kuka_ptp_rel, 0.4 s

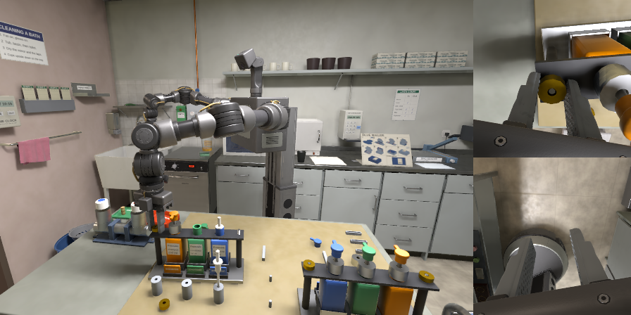R joints 114 44 -126 74 -77 22 132, 578 -469 253, 0 1 -100, -25 -97 -1, 38. L joints 94 38 -110 55 -78 12 155, 618 461 158, 0 0 -100, -74 68 0, 26. Torso joints 835. Base. Camera 623 1160 553, -36 -90 -25, -93 37 0

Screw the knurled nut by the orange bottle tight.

R: PTP_REL {A1 0.05, A2 -0.09, A3 -0.02, A4 -0.12, A5 -0.07, A6 0.09, A7 -0.07}
L: PTP_REL {A1 2.54, A2 -0.40, A3 -6.94, A4 2.28, A5 4.19, A6 3.99, A7 -26.79}
L: GRIP(0.2)
